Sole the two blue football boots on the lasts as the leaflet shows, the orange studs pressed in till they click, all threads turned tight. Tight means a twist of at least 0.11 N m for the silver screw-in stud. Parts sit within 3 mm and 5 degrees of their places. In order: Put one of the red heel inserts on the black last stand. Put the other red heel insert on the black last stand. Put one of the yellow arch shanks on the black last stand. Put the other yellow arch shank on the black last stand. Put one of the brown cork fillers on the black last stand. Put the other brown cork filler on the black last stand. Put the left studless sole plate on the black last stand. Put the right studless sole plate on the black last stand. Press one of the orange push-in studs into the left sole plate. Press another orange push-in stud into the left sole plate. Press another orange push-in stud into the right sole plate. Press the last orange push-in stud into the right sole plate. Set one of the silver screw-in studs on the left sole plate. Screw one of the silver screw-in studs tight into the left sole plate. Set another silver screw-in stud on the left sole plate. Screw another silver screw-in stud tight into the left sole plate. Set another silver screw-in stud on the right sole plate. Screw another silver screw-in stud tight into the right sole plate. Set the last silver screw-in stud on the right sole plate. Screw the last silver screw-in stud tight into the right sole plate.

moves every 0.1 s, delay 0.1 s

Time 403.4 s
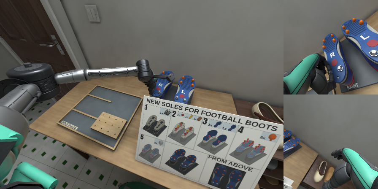C545 R613503299500600500535500594096t515488623i521606624m504606625r487607622l472604602e604488199 L508606360499600500459500409004t518467606i518441608m506456571r490460563l479461557e419549310 E520539

L500500499500547499500m500500497r500500497
L500500499500543499500m500500497r500500497l500500498
L500500500500541499500
L500500500500541499500m500500497r500499497l500500498
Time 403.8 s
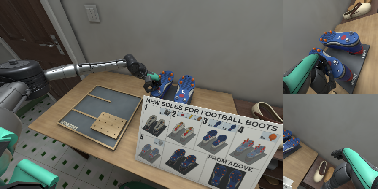C545 R613503299500600500535500594096t515488623i521606624m504606625r487607622l472604602e604488199 L508606360500600500410500456004t518467606i518441608m506456567r490460560l479460554e413546309 E520539

L500500499500539499500
L500500499500529499500
L500500499500517500500t501492496i502509495m500499499l500499499
Lt500497499i500503499m500499500l500499500
